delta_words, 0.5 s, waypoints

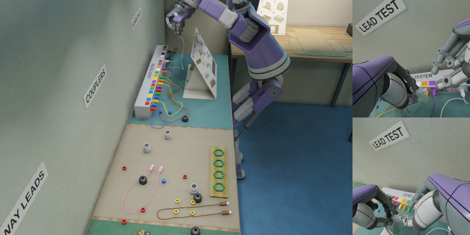R -11 679 1814, 28 50 -82, -96 17 -22, 9, tips 15 30 124, 15 64 125, 6 43 75, -10 40 66. L 10 692 1751, -3 100 0, 91 3 42, 1, tips 13 -38 124, 25 -57 126, 6 -52 125, -10 -43 55. Base. Camera 966, 0 60 80, 100 1 0

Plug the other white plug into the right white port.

R right 15 down 22 near 37 tipnear 2 open 1t500500500i499500500m500500500r500500500 L right 0 close 1t503488496i498507497m500505498r500500500 B500500500
